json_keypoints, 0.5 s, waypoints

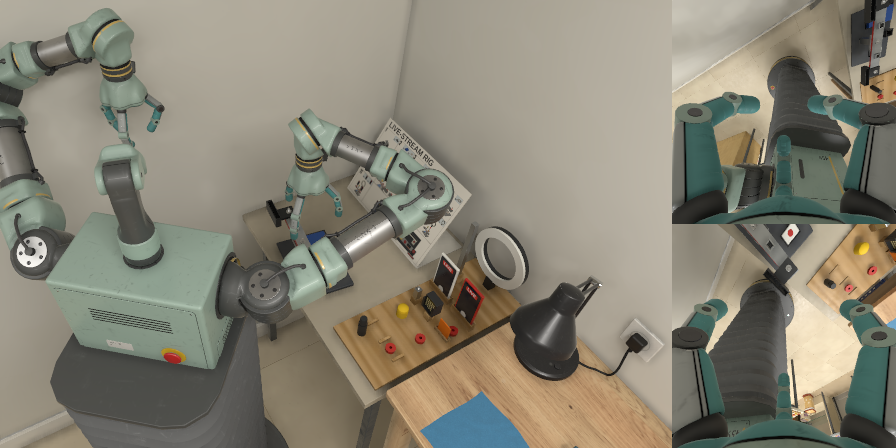R 360 -228 409, -5 -1 -100, -67 -74 4, 134, tips 0 -75 147, 64 37 147, -65 37 147. L 364 171 571, -1 0 -100, 69 -72 -1, 59, tips 0 38 139, 32 -19 139, -32 -19 139. Base. Camera -520 -392 1340, 68 7 -73, 17 -98 6
{"right": {"points": [366.0, -226.9, 528.6, 411.6, -170.7, 405.7, 308.8, -285.1, 411.8], "thumb": [0.0, -75.3, 147.0], "index": [64.5, 37.2, 146.9], "middle": [-65.1, 37.5, 146.9]}, "left": {"points": [364.9, 171.3, 691.0, 390.9, 142.5, 570.8, 336.3, 199.7, 571.3], "thumb": [0.0, 37.6, 139.4], "index": [32.2, -19.3, 138.6], "middle": [-32.2, -19.0, 139.4]}, "base": [0.0, 0.0, 0.000]}

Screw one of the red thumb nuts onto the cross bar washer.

{"right": {"points": [337.1, -312.3, 426.6, 370.1, -270.2, 304.2, 291.1, -356.6, 309.3], "thumb": [0.0, -61.5, 147.1], "index": [45.2, 25.7, 146.8], "middle": [-45.9, 26.0, 146.8]}, "left": {"points": [364.9, 169.6, 691.4, 391.0, 140.6, 571.2, 336.3, 197.9, 571.7], "thumb": [0.0, 37.7, 139.6], "index": [32.5, -19.4, 138.7], "middle": [-32.0, -19.2, 139.5]}, "base": [-0.6, 0.8, 0.001]}
